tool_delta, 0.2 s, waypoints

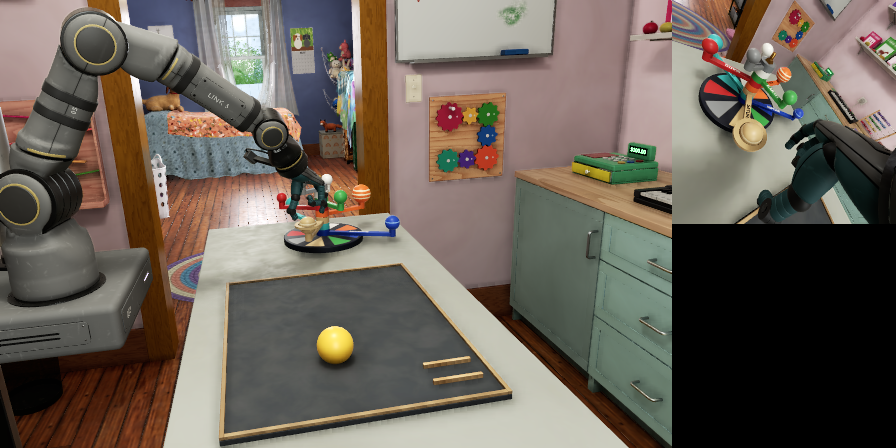R -71 295 1047, -6 100 2, 73 3 68, 41, tips 13 3 98, 13 76 99, 5 36 61. Base. Camera 421, -1 29 96, 100 5 0

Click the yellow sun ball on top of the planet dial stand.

R425449497505492519499t500500500i500499500m500500500 B500500500
